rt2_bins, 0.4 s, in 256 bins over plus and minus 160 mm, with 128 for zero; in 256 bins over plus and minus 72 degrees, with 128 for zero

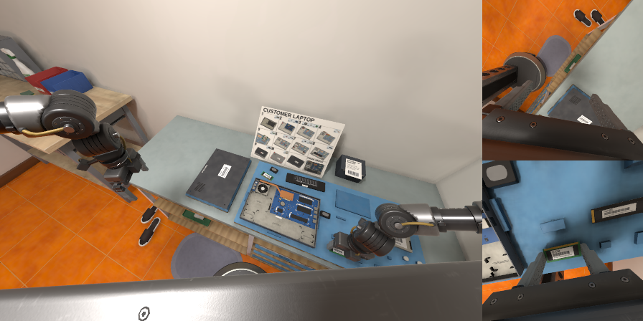R 226 -404 858, 1 1 -100, -42 -91 -1, 67. L 440 339 1090, 0 0 -100, 100 0 0, 110. Base. Camera 126 -12 1582, 62 -3 -78, -5 -100 -1

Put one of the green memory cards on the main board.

0 128 129 132 127 128 128 122 128 128 128 128 128 128 0 128 128 128
